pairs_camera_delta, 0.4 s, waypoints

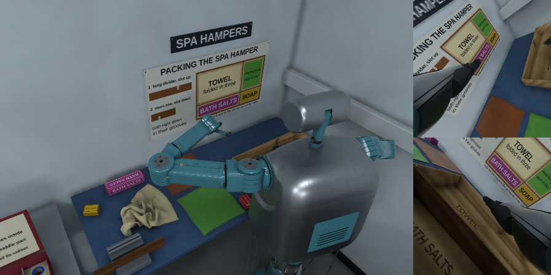R 445 137 1712, -18 68 71, -69 -60 40, 30, tips 57 103 74, 27 144 97, 4 154 102. L 22 5 1455, -2 68 73, -3 73 -68, 29, tips 56 -104 74, 27 -144 96, 4 -153 102. Base. Camera 1200, 2 -80 -60

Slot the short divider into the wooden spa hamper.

R: position x=-71 y=-46 z=-57 rotation rx=-4.7 ry=+11.1 rz=+3.6 grip=-1 thumb thumb_x=-1 thumb_y=+1 thumb_z=+0 index index_x=+0 index_y=-1 index_z=+1 middle middle_x=+0 middle_y=+0 middle_z=+0 | L: position x=+0 y=+0 z=+0 rotation rx=+0.0 ry=-0.2 rz=+0.0 grip=+1 thumb thumb_x=-1 thumb_y=+0 thumb_z=+0 middle middle_x=+0 middle_y=+0 middle_z=+0 | base forward=+0 left=+0 turn_left=+0.0
